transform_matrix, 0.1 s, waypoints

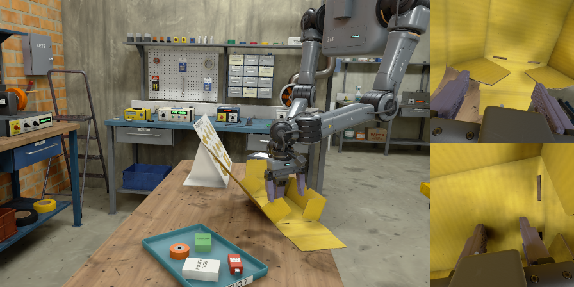R 366 31 15, 0 0 -100, -15 -99 0, 50. L 452 218 107, -15 2 -99, -98 14 15, 94. Base. Camera 1067 1103 482, -37 -91 -20, -93 38 3
right matrix: 0.989 -0.150 0.005 0.366 -0.150 -0.989 0.002 0.031 0.005 -0.003 -1.000 0.015; gripper: 0.050
left matrix: -0.146 -0.979 -0.145 0.452 -0.989 0.144 0.022 0.218 -0.001 0.147 -0.989 0.107; gripper: 0.094
base: 0.000 0.000 0.000

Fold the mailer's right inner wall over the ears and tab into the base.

right matrix: 0.986 -0.164 -0.004 0.358 -0.164 -0.986 0.000 0.025 -0.004 0.000 -1.000 0.001
left matrix: -0.146 -0.985 -0.090 0.423 -0.989 0.145 0.015 0.221 -0.002 0.092 -0.996 0.106
base: 0.000 0.000 -0.001
